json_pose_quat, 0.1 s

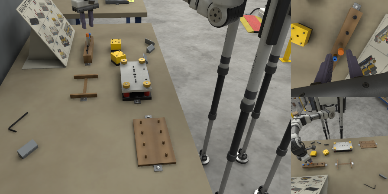R 810 -174 144, -1 1 -100, 80 61 0, 28. Base. Camera 688 1062 608, -10 -81 -58, -99 11 2
{"arm": {"position": [0.810, -0.174, 0.144], "rotation": [0.004, -0.444, -0.896, -0.002], "gripper": 0.028}, "base": [0.000, 0.000, 0.000]}

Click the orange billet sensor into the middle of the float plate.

{"arm": {"position": [0.816, -0.182, 0.141], "rotation": [0.000, -0.444, -0.896, -0.001]}}
